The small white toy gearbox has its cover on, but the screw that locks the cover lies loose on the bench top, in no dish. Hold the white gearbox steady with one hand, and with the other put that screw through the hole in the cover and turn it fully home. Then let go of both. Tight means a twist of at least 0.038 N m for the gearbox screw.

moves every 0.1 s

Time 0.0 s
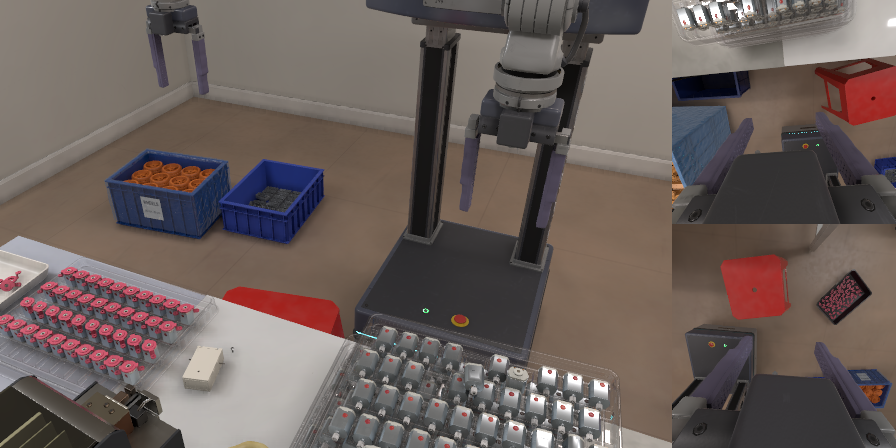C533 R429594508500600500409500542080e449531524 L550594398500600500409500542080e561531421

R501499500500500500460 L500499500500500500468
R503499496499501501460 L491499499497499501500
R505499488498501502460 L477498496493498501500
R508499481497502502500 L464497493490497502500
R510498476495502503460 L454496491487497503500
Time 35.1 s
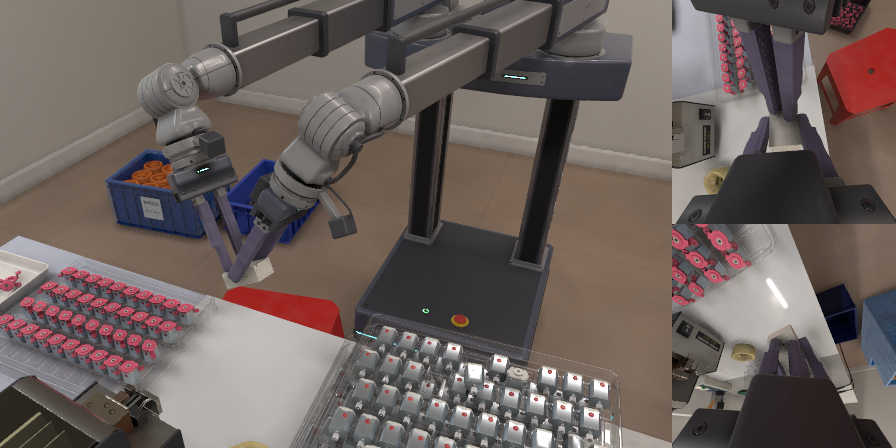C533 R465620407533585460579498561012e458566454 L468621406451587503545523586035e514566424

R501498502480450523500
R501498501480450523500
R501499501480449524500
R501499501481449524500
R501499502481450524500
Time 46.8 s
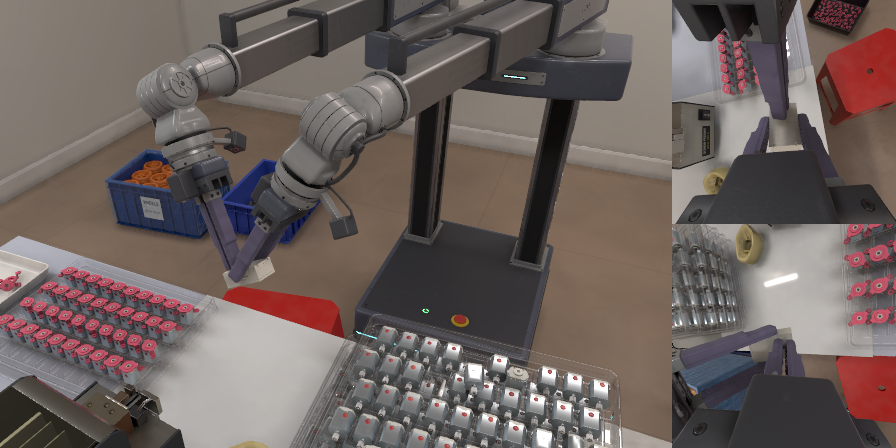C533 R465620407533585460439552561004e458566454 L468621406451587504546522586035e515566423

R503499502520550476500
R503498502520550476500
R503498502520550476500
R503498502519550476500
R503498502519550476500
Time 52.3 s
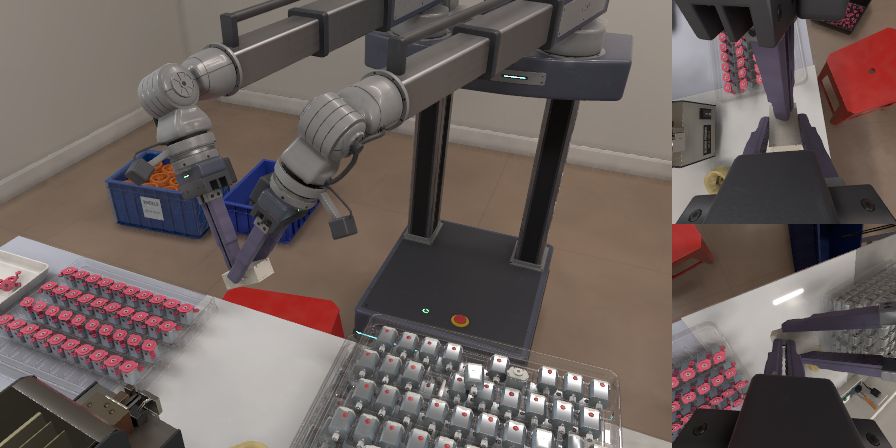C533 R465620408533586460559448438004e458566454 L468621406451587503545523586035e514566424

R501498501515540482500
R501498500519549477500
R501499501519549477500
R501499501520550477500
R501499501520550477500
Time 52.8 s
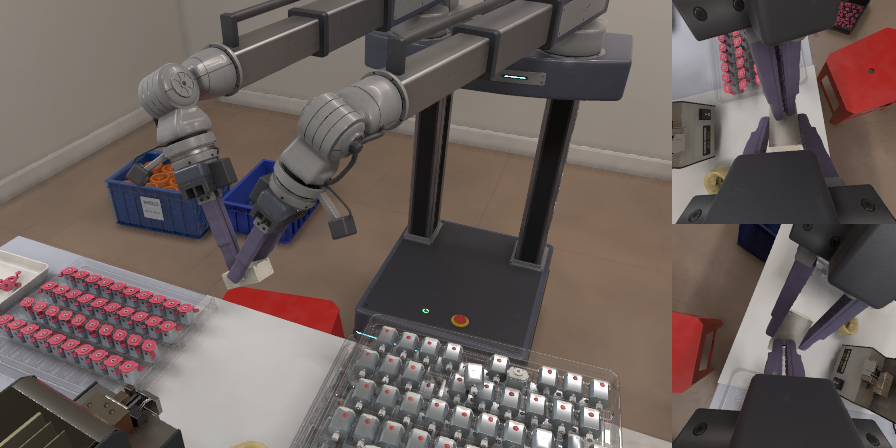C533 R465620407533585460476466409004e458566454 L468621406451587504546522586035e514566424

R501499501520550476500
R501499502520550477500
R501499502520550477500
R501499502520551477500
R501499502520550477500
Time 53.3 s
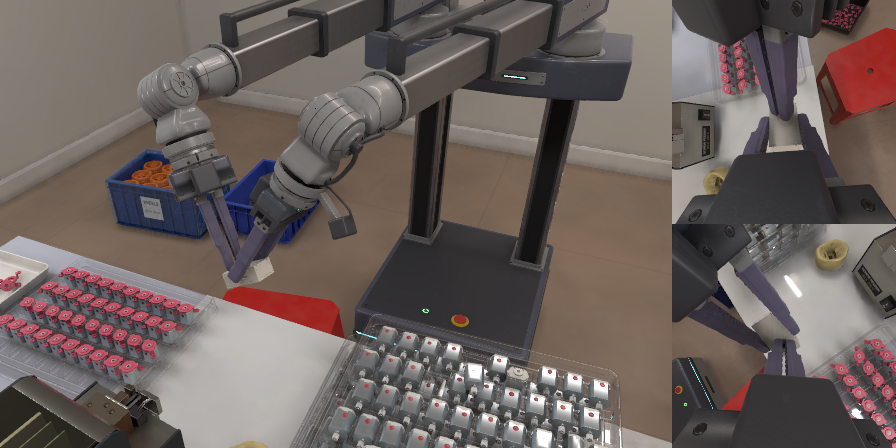C533 R465620407533585460409517463004e458566454 L468621406451587504546522586035e514566423

R502499502520550477500
R502499502520550477500
R502499502520550476500
R502499502520550476500
R503499502520550476500
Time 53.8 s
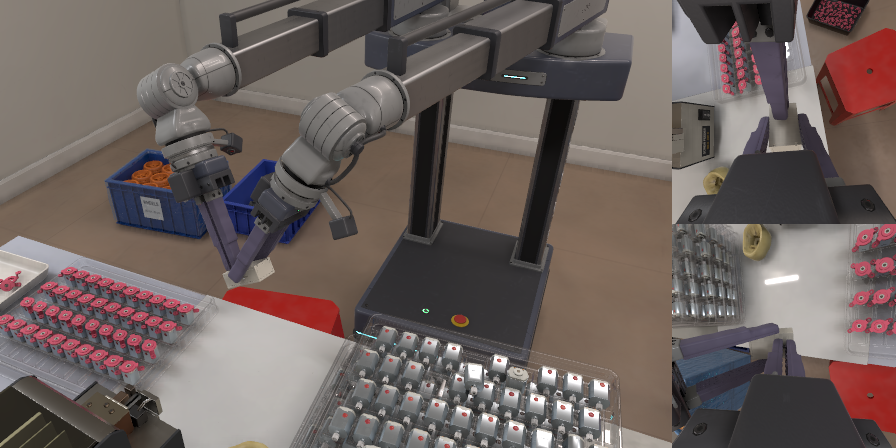C533 R465620407533586460432551553004e458566454 L468621406451587504546522586035e514566423

R503499502520550476500
R503498502520550476500
R502498501519550477500
R502498501519551477500
R502498501520550476500
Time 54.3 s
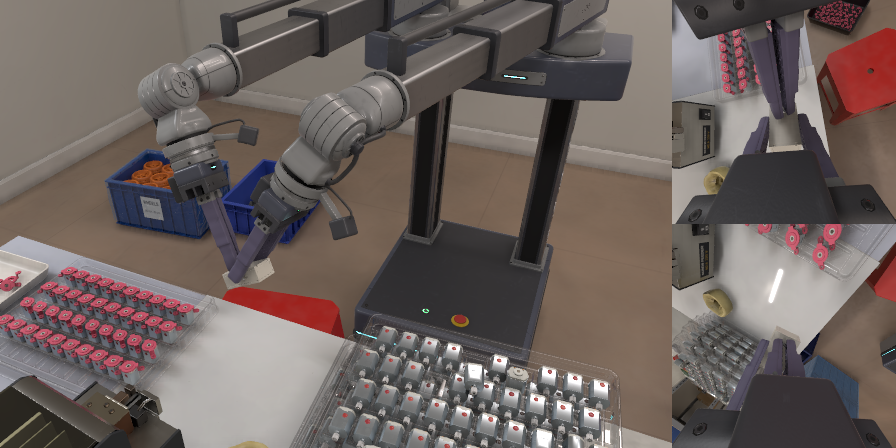C533 R465620407533586460523534591004e458566454 L468621406451587504546522586035e514566423

R502498501520550476500
R501499501520550477500
R501499502520551477500
R501499502520551477500
R502499502520550477510
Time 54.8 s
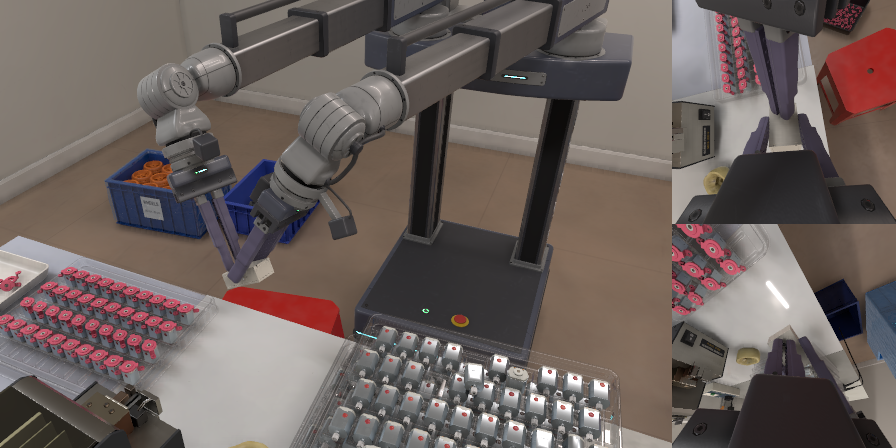C533 R465620407533586460591483539004e458566454 L468621406451587504546522586035e514566423

R502498501520550477509
R502498501518547478500
R502498501512531486500
hold
R501498501501502499500
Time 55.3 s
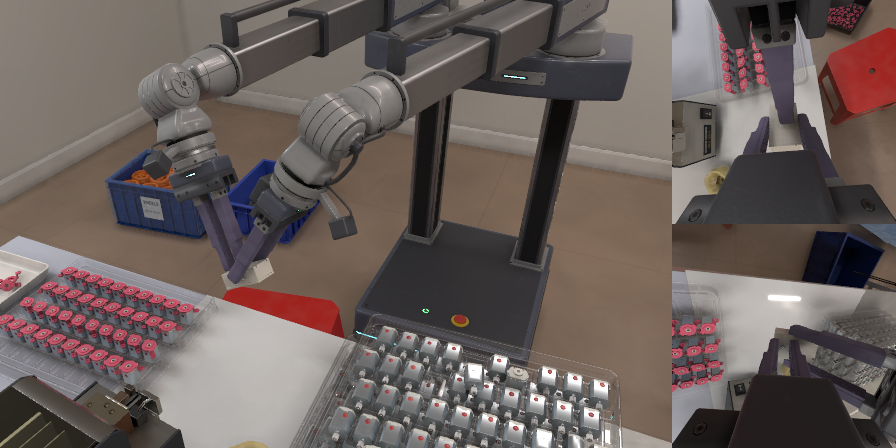C533 R466620408533586460585455473013e458566454 L468621405451587503545523586035e514566423

hold
hold
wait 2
R498493502495496500500
R496489505491493499500 L501498500500499500500
R495492509493494501500 L499499498500495499500
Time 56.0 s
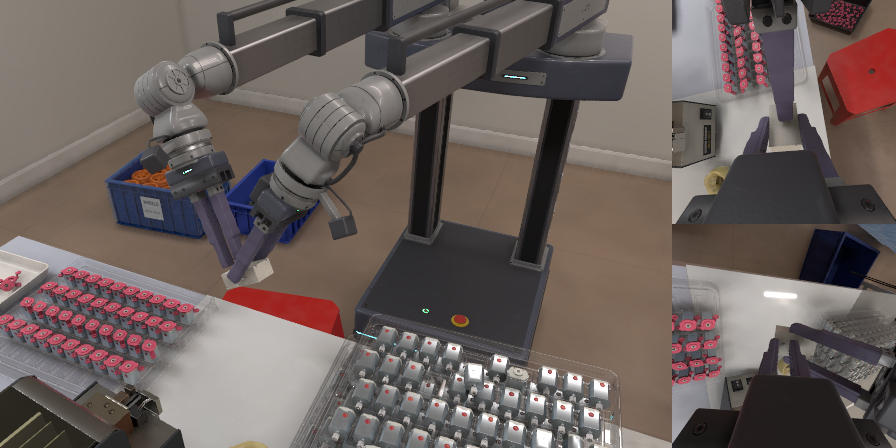C533 R465618408536583457586453480013e456566456 L468621405450587503545523586035e514566424

R496498512497497504500 L498500495499490498500
R495503516500498506500 L497501493499485497500
R494504518500498507500 L496501492499482498500
R494504519500497508500 L496500492499481498500
R494504519501497508500 L497499491499480499500
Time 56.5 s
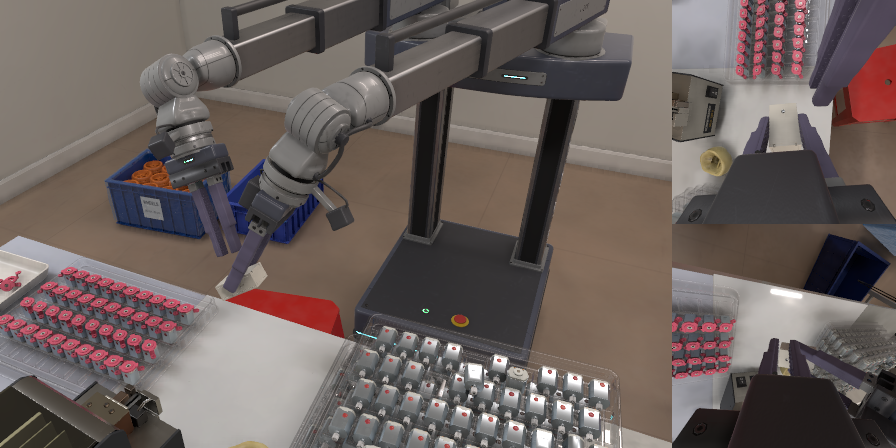C533 R461620416530585457591461486013e457566464 L466622402455589490522522595035e510566428

R494504518501497508500 L496498491499480500500
R493503518501498508500 L496498492499481500500
R493503519501498508500 L496497492498481500500
R493503519501498508500 L497496492498481501500
R494502518501497508500 L496495493498481502500
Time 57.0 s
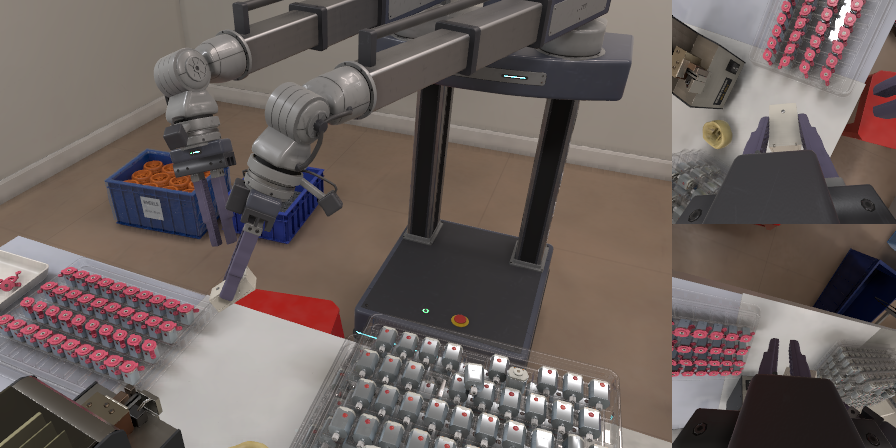C533 R458622425519589459596475489013e460566471 L463622397461588473488524596035e505566433

R494502518501497508500 L496494493498481503500
R493502518501497508500 L496493493497481504500
R493502519501498508500 L497493493497481504500
R493501519501498508500 L496492494497481505500
R494501518501497507500 L496492494497482505500
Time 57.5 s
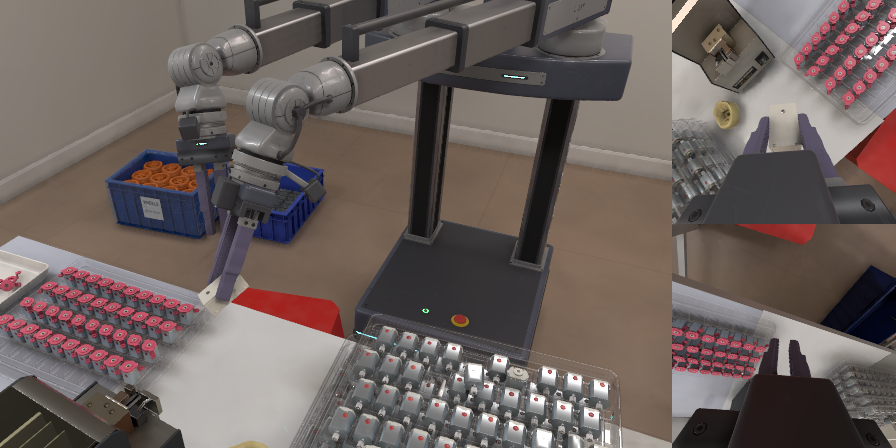C533 R454624435508592462599488493013e464566479 L461619393468584457455526585035e499566438

R493501518502497507500 L496491494496482506500
R493501518502497508500 L496490494496482507500
R494500518502498508500 L496489495496482508500
R494499518501498508500 L497488495495482508500
R493499518501497507500 L497488495495483508500
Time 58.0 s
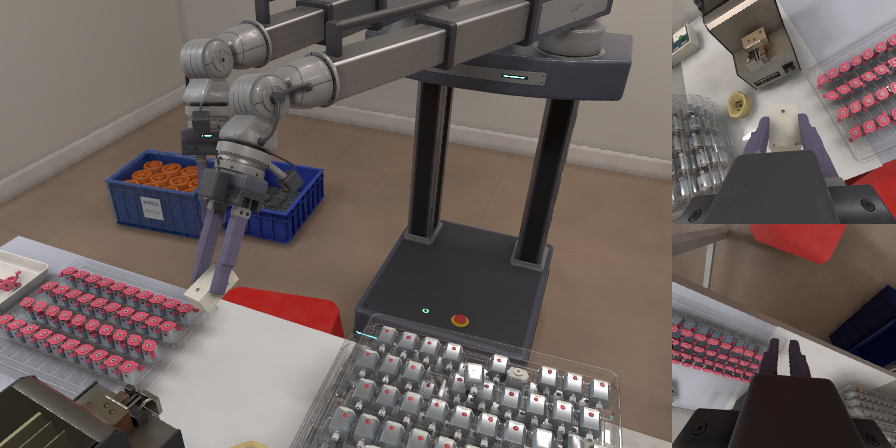C533 R450625444498593464600502498013e467566486 L459615390474577442428524564035e493566444

R493499519502497507500 L496487496495484509500
R493499518502497508500 L496487496495484509500
R494499519502498508500 L497486496495484510500
R493498519502498508500 L497485496494484511500
R493498518502497507500 L496484497494485511500
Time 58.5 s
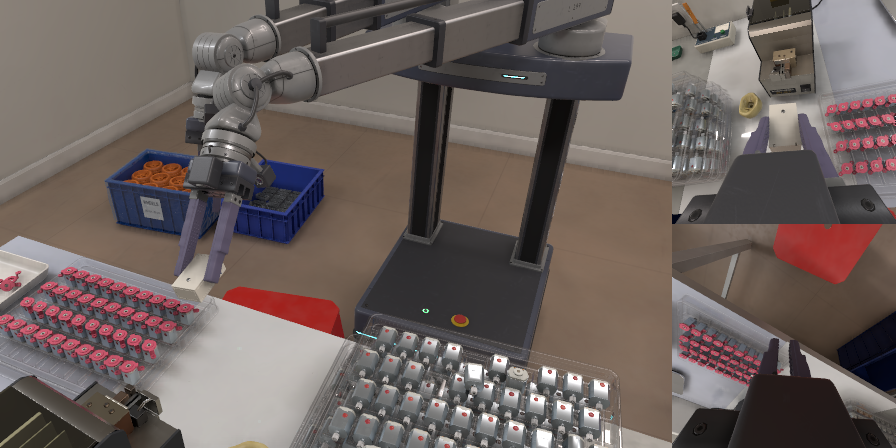C533 R446625453487594467599515503013e470566494 L457609388481567429409515539035e488566448

R493498519502497507500 L496484498493485511500
R494498518503498507500 L496484498493486511500
R495497515502498506500 L497486499494489510500
R496497511501498505500 L498489499496492508500
hold
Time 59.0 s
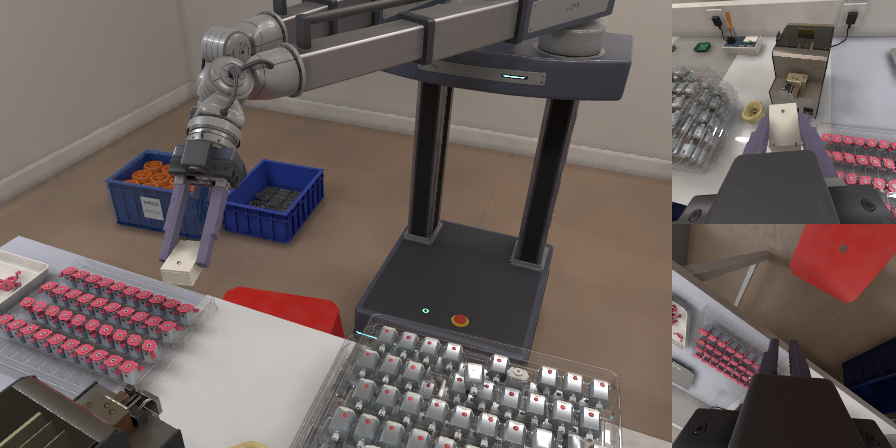C533 R443624461478593470596526508013e472566500 L454602387486557419401501517035e483566453

L501496500
R501499500
L501498501500500500500
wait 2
L501499500
R501502500e501503499 L501502500e500503499
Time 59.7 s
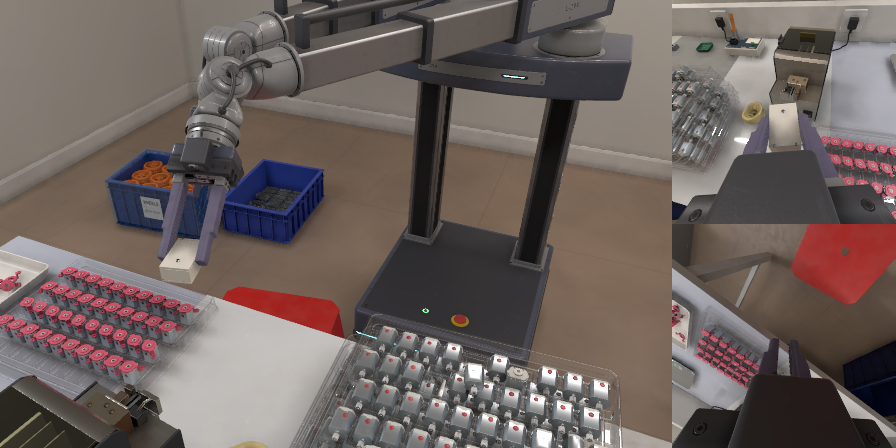C533 R443624462477593470596526509013e472566500 L454602386487556419401500516035e482566453

R501507500e501508499 L501507500e500508500
R501514501e500515500 L501513500e500515500
R501519501e500520499 L501518500e500520500
R501524501e499522498 L501524500e500522499
R501529500e497523496 L501528500e500523497
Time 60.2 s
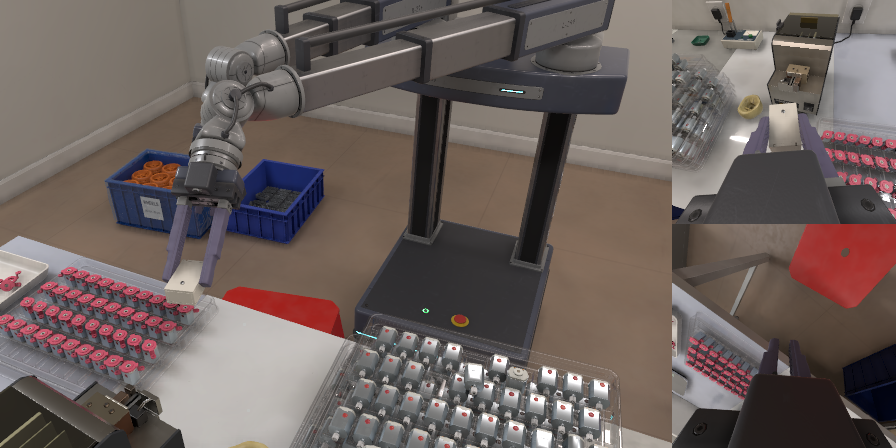C533 R443634462478593470596526509013e472574500 L454611386487557419401500516035e482574453

R501528500e498523496 L501528501e500523498
R501528500e499523497 L501526501e500523499
R501527500e500523499 L501524501e500523500
R500526500e500523499 L501524500e500523500
R500527500e499523499 L501525500e500523499
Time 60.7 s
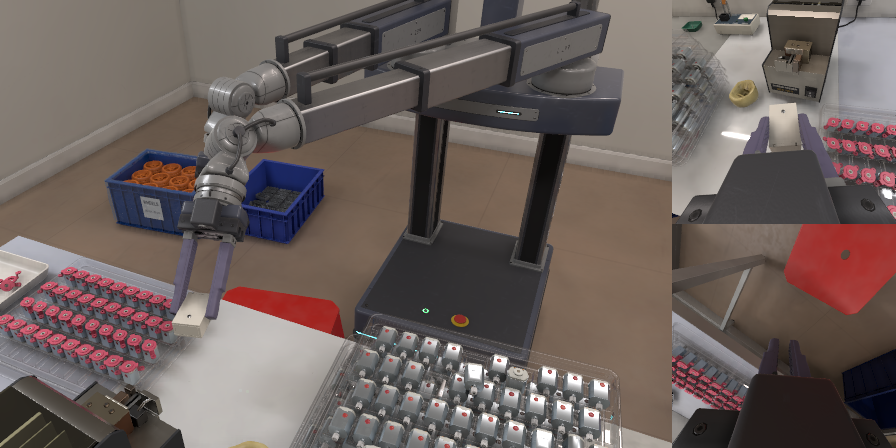C533 R443647462478593471596525509013e472587500 L454624386487558419401500516035e482587452

R501527501e500523499 L501524500e500523500
R501527501e500523499 L501524501e500523500
R501527500e500523499 L501524501e500523500
R501527500e500523499 L501524501e500523500
R501527500e500523499 L501524500e500523500
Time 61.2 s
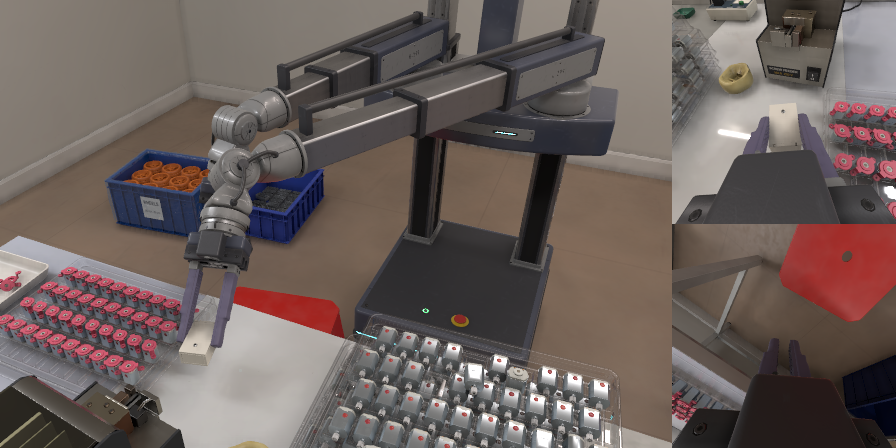C533 R443659462478593471596525509013e472599500 L454637386487558419401500516035e482599453

R501526501e500523499 L500524500e500523499
R500526500e500523500 L500523500e500523500
R500523500e501523501 L501520501e500523502
R500516500e502519502 L501514501e501519503
R501508501e502511502 L501507500e500511501
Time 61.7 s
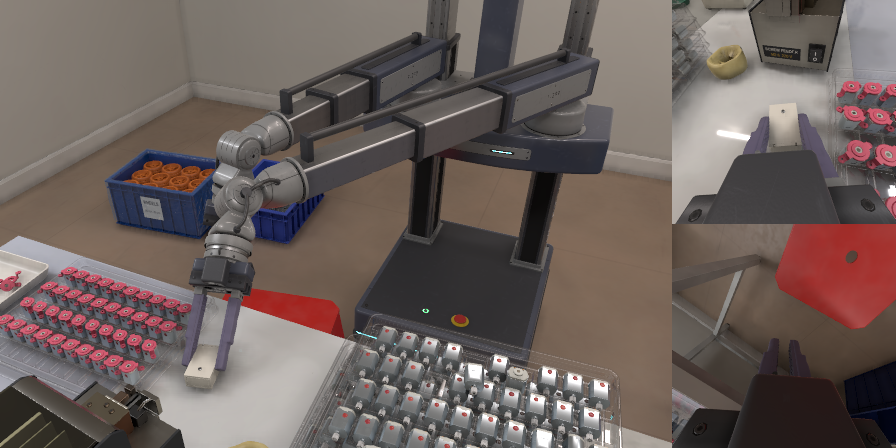C533 R443670462477593470596526508013e472611500 L454647386487556418401500516035e482611453

hold
hold
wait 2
L501498501500500500515
hold
hold
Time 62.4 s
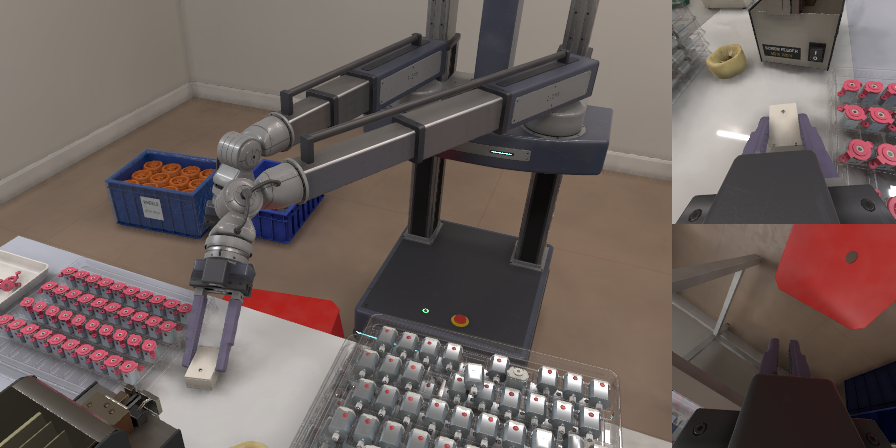C533 R443670462477593470596526508013e472612501 L454647386487556418401500516040e482612453

hold
hold
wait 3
R501497500 L500497500
R501491500e500492499 L500491500e500492500
R501482500e500484499 L501482500e500484500
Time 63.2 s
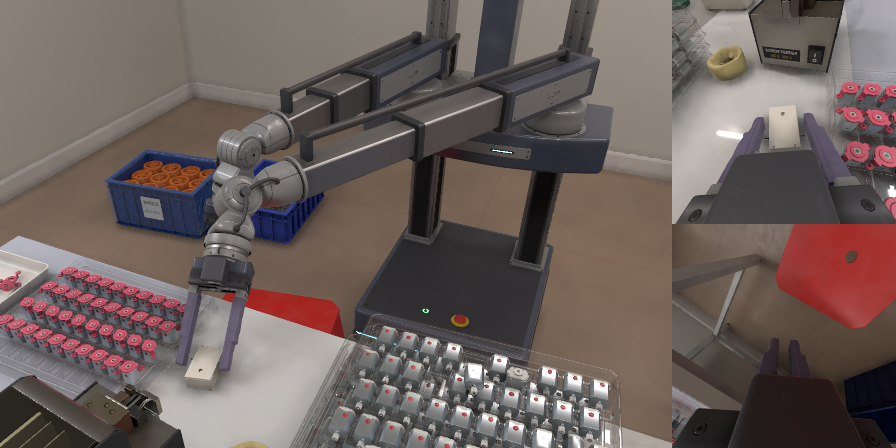C533 R443668462477593470596526508013e472611500 L454645386487556418401500516050e482611453

R501474501e501478501 L501474500e501478501
R501469501e502476503 L501469500e501476502
R500469500e502477502 L501469501e501477502
R500470500e501477501 L501470501e501477502
R500470500e501477500 L501471500e501477501
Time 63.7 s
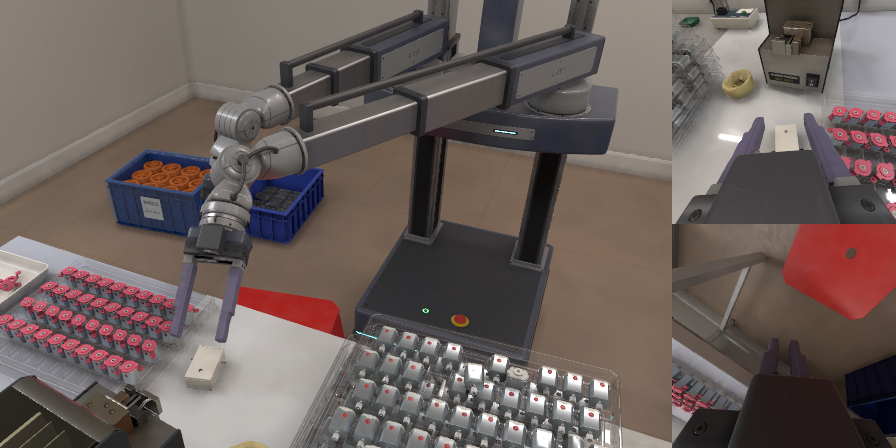C533 R443655462477592469596527508013e473598501 L454632386487555417401500516050e483598454

R501471500e501477500 L501473500e500477500
R501475500e499477497 L501477500e500477498
R501483500e498483496 L501485500e500483498
hold
hold
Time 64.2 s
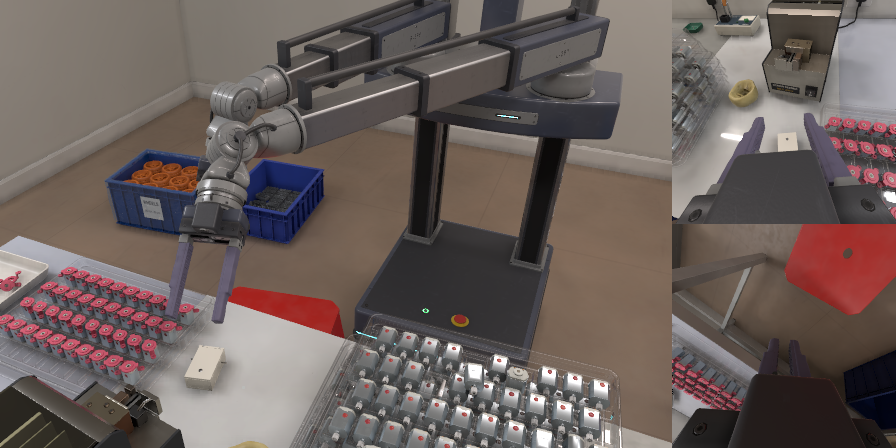C533 R443647462477593470596526508013e472589500 L454625386487556418401500516050e482589453

hold
hold
hold
hold
hold
